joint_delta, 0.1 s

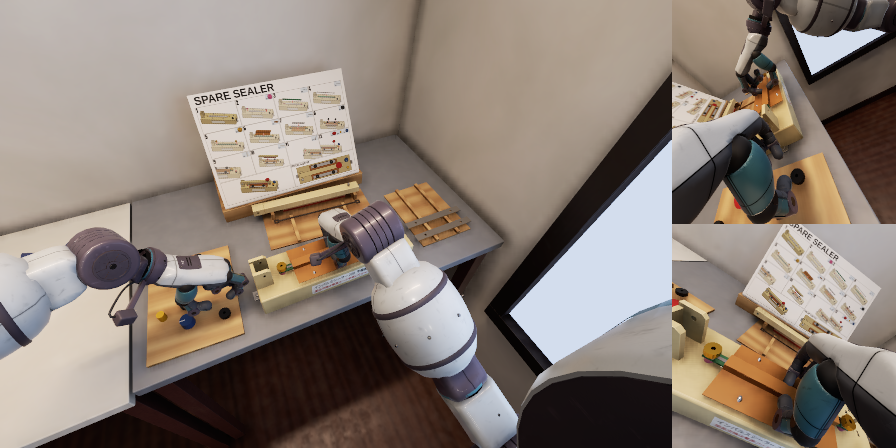R joints 16 13 -6 129 3 -87 16, 567 -209 888, 7 0 -100, 99 -7 7, 5, tips 24 40 133, 27 75 135, 9 56 78. L joints 86 50 -95 112 86 -42 -26, 553 69 876, -1 0 -100, -13 99 0, 16, tips 24 -33 133, 26 -84 135, 9 -54 93. Torso joints 524. Base. Head -24 48. Camera 154 -32 1496, 61 -27 -75, -41 -91 0

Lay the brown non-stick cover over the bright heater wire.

R498500500498499505500495t500505498i501493497m500500500 L500500500500500500500501t500501500i500500499m500500500 B500500500
